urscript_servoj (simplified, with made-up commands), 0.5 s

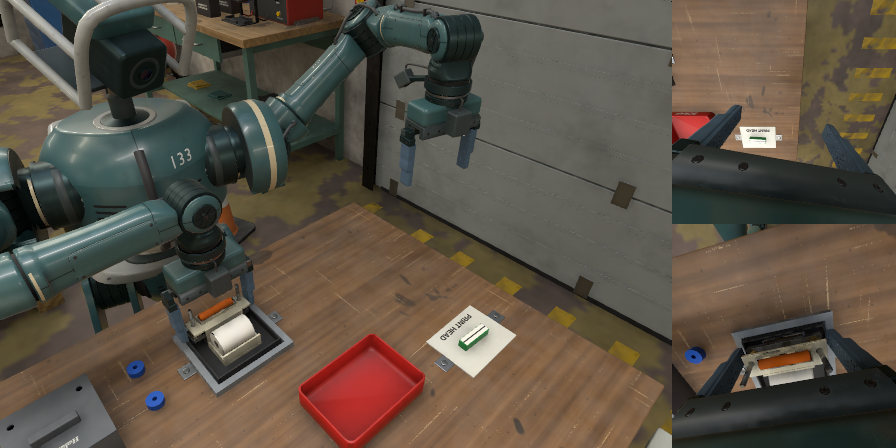R joints 101 9 -87 113 -78 91 -89, 303 36 35, 0 0 -100, -23 97 0, 110. L joints 9 127 6 101 129 -97 12, 332 431 209, 0 0 -100, 0 100 0, 110. Torso joints 263. Base. Camera 843 -44 586, -71 39 -59, 49 87 0
right: servoj([1.7577, 0.1657, -1.5132, 1.9680, -1.3695, 1.5819, -1.5610])
right: rq_move(1)
left: servoj([0.1637, 2.2111, 0.0991, 1.7543, 2.2511, -1.6991, 0.2086])
left: rq_move(0)
set_torso([0.263])
set_base([0.000, 0.000, 0.0000])

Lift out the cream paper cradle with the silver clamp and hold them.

right: servoj([1.7519, 0.1656, -1.5194, 1.9709, -1.3779, 1.5765, -1.5596])
right: rq_move(93)
